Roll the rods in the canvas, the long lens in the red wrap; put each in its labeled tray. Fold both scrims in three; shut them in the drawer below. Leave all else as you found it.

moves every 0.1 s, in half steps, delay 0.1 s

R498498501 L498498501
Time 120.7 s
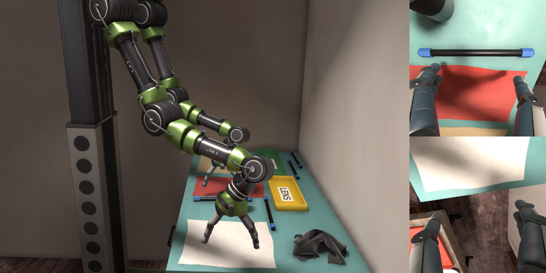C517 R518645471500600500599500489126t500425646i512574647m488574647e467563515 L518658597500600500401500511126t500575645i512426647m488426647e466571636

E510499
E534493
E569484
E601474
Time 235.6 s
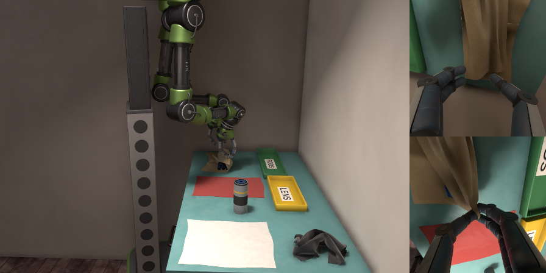C517 R534650669520598498598480494000t500493646i512505647m488504648e476579612 L523651731524597498403524506042t500530645i512471646m488471647e441577724

R535488499500500496500
R536490502
R528494501
R520496500499500497500
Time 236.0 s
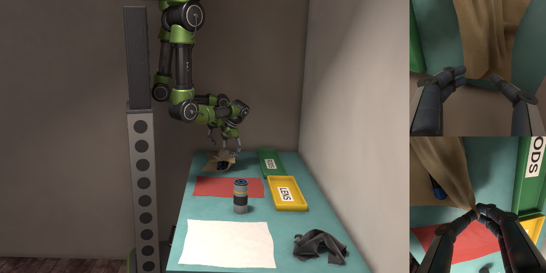C517 R540648669521598498597479494000t500493646i512505647m488504648e479579615 L523651731524597498403524506042t500530645i512471646m488471647e441577724

hold
hold
R500498500
hold
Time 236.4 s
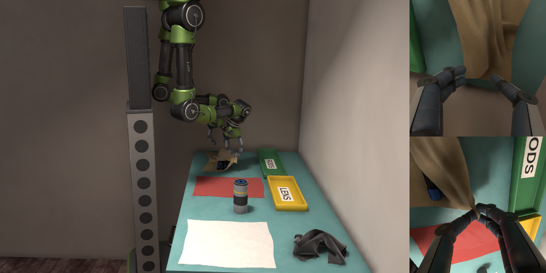C517 R541648669522597498597478494000t500493646i512505647m488504648e479579615 L523651731524597498403524506042t500530645i512471646m488471647e441577724

hold
hold
L491500496499496497500t500499500i500501500m500502500
L483502489500492496500t500498500i500502500
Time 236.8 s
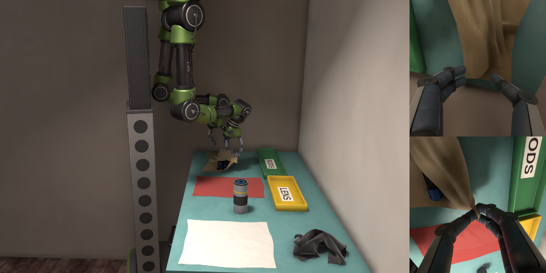C517 R541648669522597498597478494000t500493646i512505647m488504648e479579615 L522651731525597498403525506041t500530645i512471646m488472647e441577724

L470508479500486494500t500490498i500507499m500508499
L460512470500482489500t500498500i500502500m500502500
L457518467501480487500t500490497i500508498m500509498
L461520464499478487500t500502501i500500501m500499500
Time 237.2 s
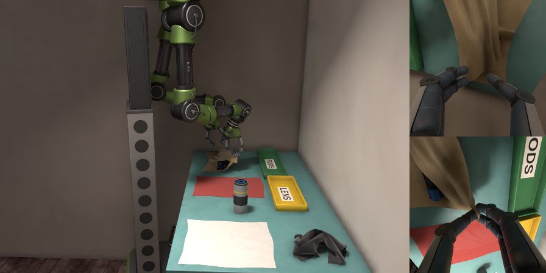C517 R541648669522597498597478494000t500493646i512505647m488504648e479579615 L517653727529596501405530497030t500524644i512476646m488477646e434575725

L470526463499476487500
L478530465500474485500m500496501
L485536463502474486500
L487542464502474486500
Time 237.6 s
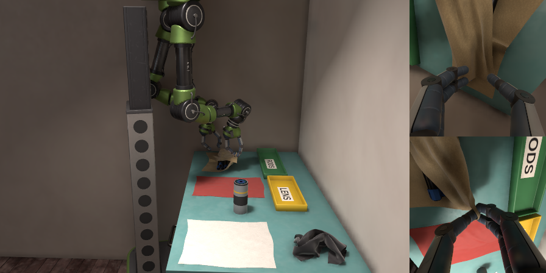C517 R541648669522597498597478494000t500493646i512505647m488504648e479579615 L513658721536593507409537483033t500526645i512475647m488476646e427573729

L492540473502478490500
L494534482501484492500
L499526493
L501522498
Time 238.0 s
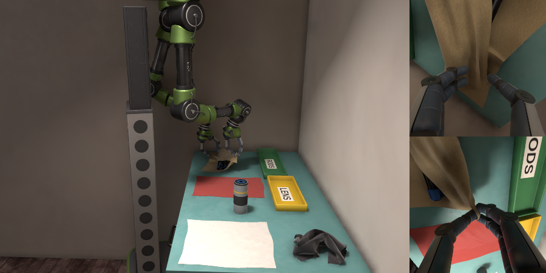C517 R541648669522597498597478494000t500493646i512505647m488504648e479579615 L513664718540591512413542474033t500526645i512475647m488475646e428573733

L504516502
L504510502
hold
hold
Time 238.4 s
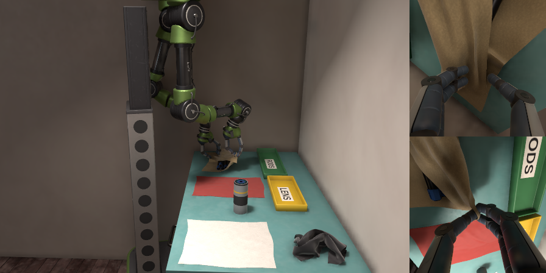C517 R541648669522597498597478494000t500493646i512505647m488504648e479579615 L513666718541591512413542474033t500526645i512475647m488475646e429573732

hold
L499500497t500496500i500505500m500504500
L499502497t500495500i500506500m500505500
L499504497499500502500
Lt500495500i500506500m500505500
L500504500t500495500i500506500m500505500
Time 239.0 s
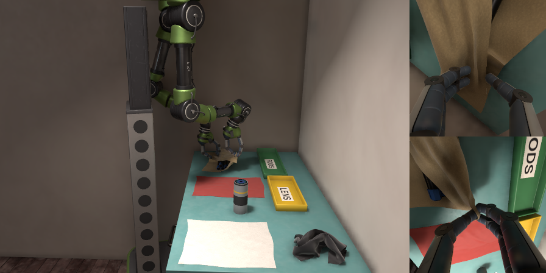C517 R541648669522597498597478494000t500493646i512505647m488504648e479579615 L513667718540591512413542474024t500521645i512481647m488480646e429574732

Lt500495500i500506500m500505500
L500504500t500495500i500506500m500505500
Lt500495500i500506500m500505500
L499504497499500502500t500495500i500506500m500505500
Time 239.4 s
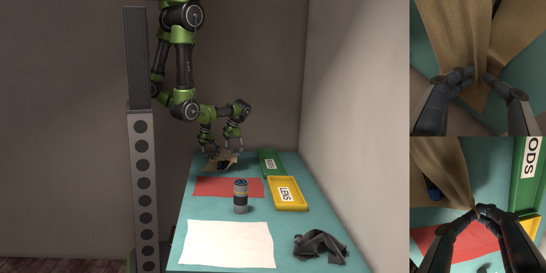C517 R541648669522597498597478494000t500493646i512505647m488504648e479579615 L513667718540591512413541474012t500515645i512488647m488485647e430574732

Lt500495500i500506499m500505500
Lt500495500i500506499m500505500
Lt500495500i500506500m500505500
Lt500495500i500505500m500505500
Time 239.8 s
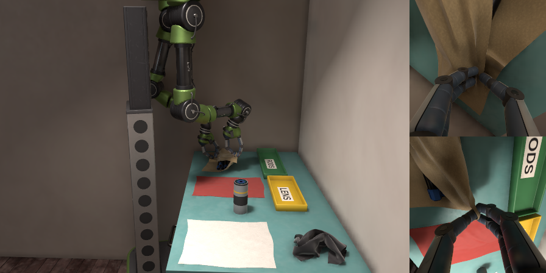C517 R541648669522597498597478494000t500493646i512505647m488504648e479579615 L513668718539591511412541474000t500509645i512494646m488491647e430574732

Lt500495500i500505500m500505500
Lt500495500m500505500
Lt500495500m500505500
Lt500490495i500509496m500507497
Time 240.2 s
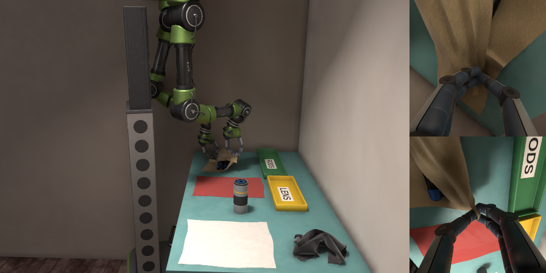C517 R541648669522597498597478494000t500493646i512505647m488504648e479579615 L513668718539591511412541474000t500505647i512497648m488496648e430574732

Lt500481490i500516492m500514493
Lt500475484i500521488m500520489
Lt500477486i500520489
Lm500518490
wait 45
L500496500500502500500t500483489i500515491m500514492
R501498498 L498490499500504500500t500503498i500496499m500495499
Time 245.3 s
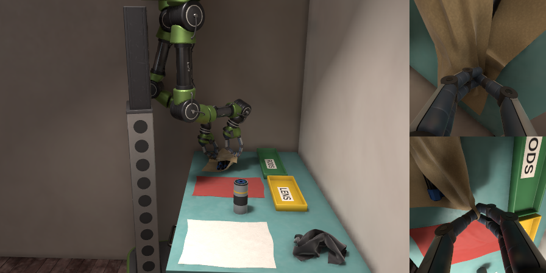C517 R541648669522597498597478494000t500493646i512505647m488504648e479579615 L513668718539591511412541474000t500501644i512500647m488499646e430574732

R501498498502500501500 L498478499500506500500t500527503i500471502m500469502
R503498497 L498470499499508502500t500540502i500457500m500463501
R505498498 L500466500499508502500
R505498498 L500468500499508502500t500524499i500477499m500477499
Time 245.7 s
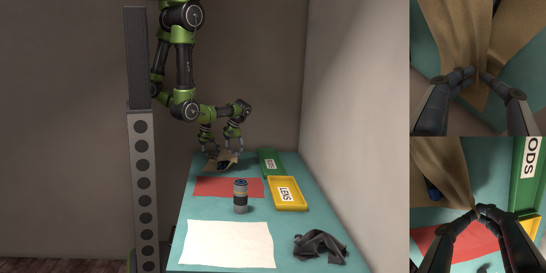C517 R542648669522598498597478494000t500493646i512505647m488504648e480579616 L513664718539592510411540477043t500530647i512470648m488471648e429573732

R505498498 L500470500500510500500t500512499i500490499m500487499
R505498498 L503470497500510500500
R505498498 L507470494502510501500
R504498500 L513470490500510500500
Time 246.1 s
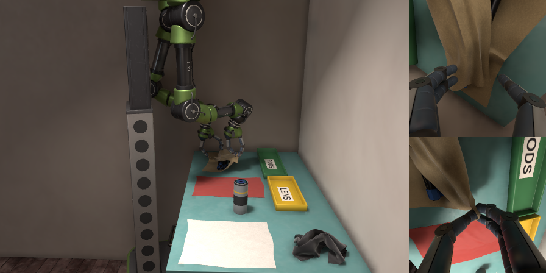C517 R543648669522598499597478494000t500493646i512505647m488504648e480579616 L514659718539592507410540482075t500547646i512455647m488455647e428573732

R504498500 L517470485501510498500
R505498498 L521472481501512498500
R505498498 L522474479501512498500
R505498498 L521476476501512498500
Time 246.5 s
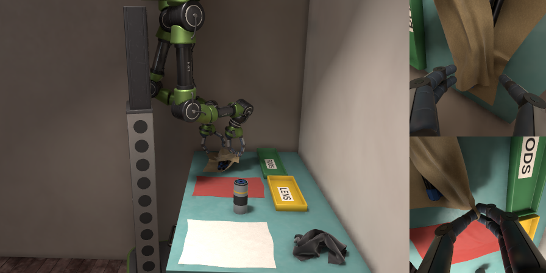C517 R544648669522598498597478494000t500493646i512505647m488504648e481579616 L517654715540592505409540488076t500547646i512454647m488454647e430574733

R505496498 L519478475500510500500
R505496498 L518482473500510500500
R505496498 L515488474500510500500
R504498500 L513494475499510497500
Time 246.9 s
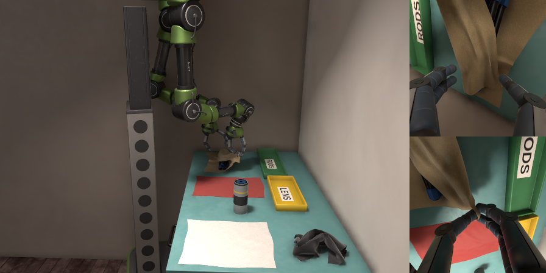C517 R545647668522598498597478494000t500493646i512505647m488504648e481579617 L520651711540592503409540493076t500547646i512454647m488454647e433575733

R504498500 L508498475499510497500
R504498500 L505500472500508496500
R505498498 L504502469500508496500
R505498498 L504502469500508496500
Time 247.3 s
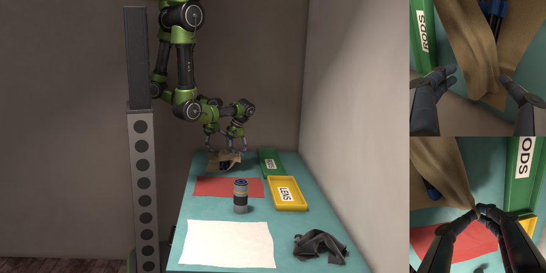C517 R546647668522598498597478494000t500493646i512505647m488504648e482579617 L522651707542591501409542498076t500547646i512454647m488454647e435575735

R503498497 L505504467500508496500
R503498497 L503506467500508496500
R503498497 L501510466500508496500
R505498498 L499512465
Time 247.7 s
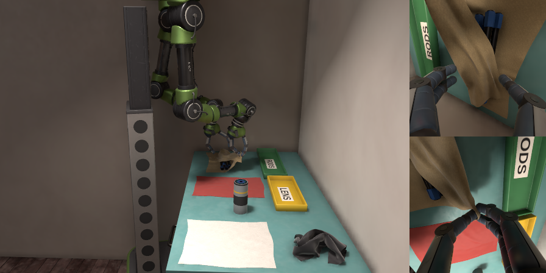C517 R547647668522598499597478494000t500493646i512505647m488504648e482579618 L523652701544590499410544502076t500547646i512454647m488454647e438576736

L498512469501506498500
R503498499 L499510476
hold
L498502495498502499500
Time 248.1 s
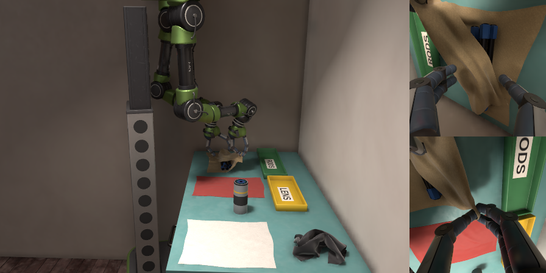C517 R548647668522598498597478494000t500493646i512505647m488504648e483579618 L523654696545589498411545505076t500547646i512454647m488454647e440576737

R498498499503500499500
hold
hold
hold
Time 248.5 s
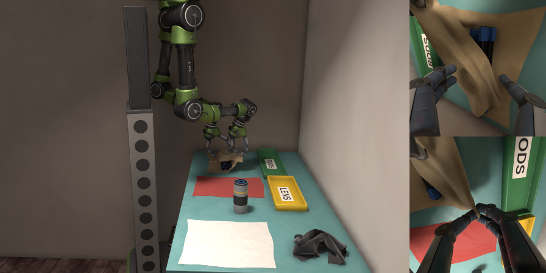C517 R548647668522598499597478494000t500493646i512505647m488504648e482579618 L523654696545589497411545506076t500547646i512454647m488454647e440576737

hold
L499504497
L499510497
L502520496
L502528496
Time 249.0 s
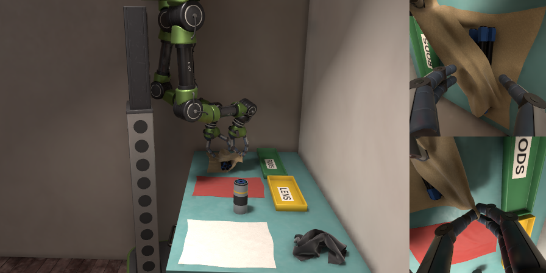C517 R548647668522597500597478494000t500493646i512505647m488504648e482579618 L523655696545589497411545506076t500547646i512454647m488454647e440576737

L502534494
L502534494
L502530494503498499500
L500522496
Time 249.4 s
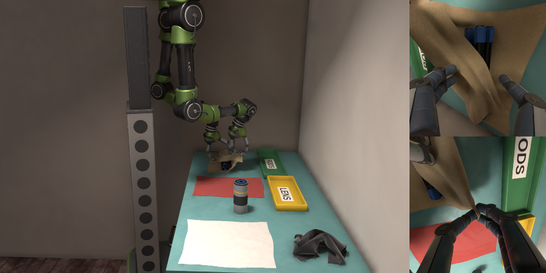C517 R548647668522597500597478494000t500493646i512505647m488504648e482579618 L524660695545589497411545506076t500547646i512454647m488454647e442577735

L499512497
L498504499500500500500
hold
hold
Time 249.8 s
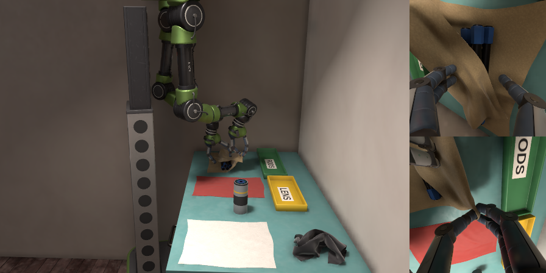C517 R548647668522597500597478494000t500493646i512505647m488504648e482579618 L524663695546589498411546505076t500547646i512454647m488454647e443577735

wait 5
L497500503
L500500506
L501500513499502497500
L502498520
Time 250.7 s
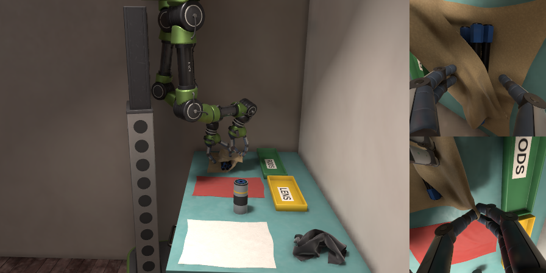C517 R548647668522597500597478494000t500493646i512505647m488504648e482579618 L524663696546589498411546505076t500547646i512454647m488454647e443577735

L503498525
L504496526499500497500
L504496526500500496500
L504494526
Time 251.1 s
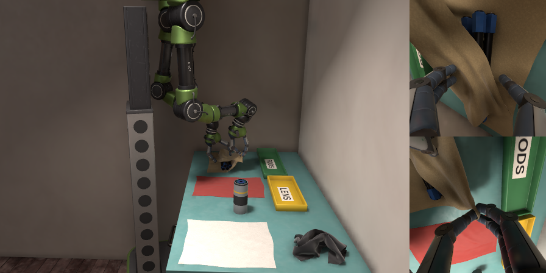C517 R548647668522597500597478494000t500493646i512505647m488504648e482579618 L525662700547588497412547506076t500547646i512454647m488454647e440576735

L504492526500500496500
L503490525
L503490525
L505488524501500498500
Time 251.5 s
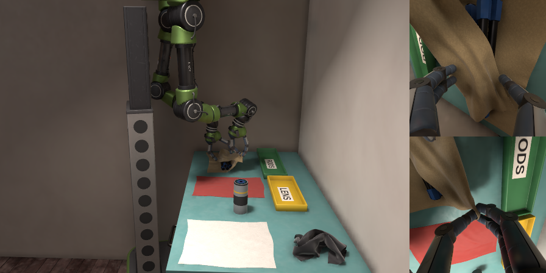C517 R548647668522597500597478494000t500493646i512505647m488504648e482579618 L526661705548587496413549505076t500547646i512454647m488454647e438576734

L506486522
L506486522502500496500
L504488517
L504490512
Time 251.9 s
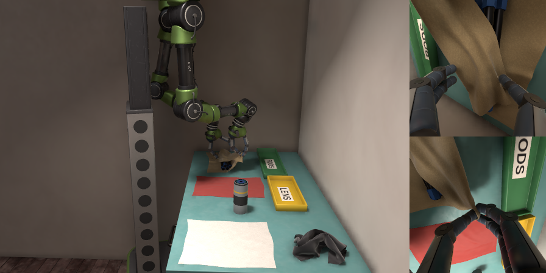C517 R548647668522597500597478494000t500493646i512505647m488504648e482579618 L527659708550587497413550506076t500547646i512454647m488454647e436576733

L501494507
hold
hold
hold
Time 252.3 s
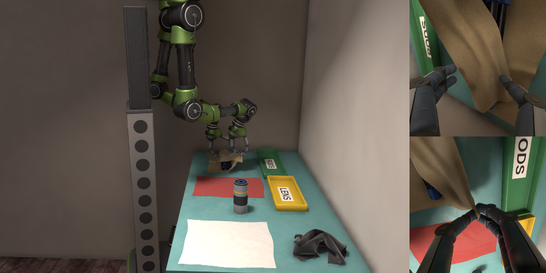C517 R548647668522597500597478494000t500493646i512505647m488504648e482579618 L528658709550587497414550506076t500547646i512454647m488454647e436576733

L490500498
L481500499
R496500498 L473504497
R496500500 L473508497
R494500500 L481516494
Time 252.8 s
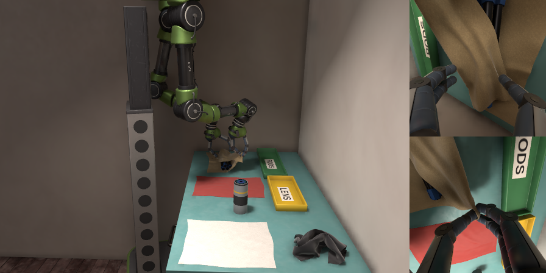C517 R548647668522597500597478494000t500493646i512505647m488504648e482579618 L525659709550587497413550506076t500547646i512454647m488454647e433575734

R496500500 L492522492500498500500
R496502498 L502520494
R496502498 L509512495
R494502498 L512504498
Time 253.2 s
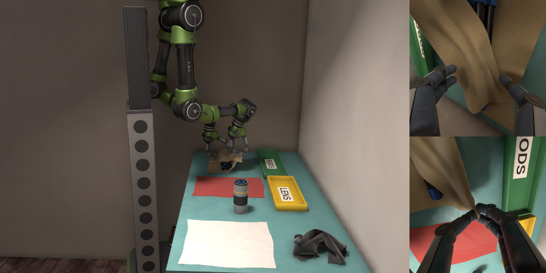C517 R547647668522597500597478494000t500493646i512505647m488504648e482579617 L524662708550587497414550505076t500547646i512454647m488454647e435575734

R494502500 L512502498
L512500498
R496500500 L512500498
R496500500 L513498499
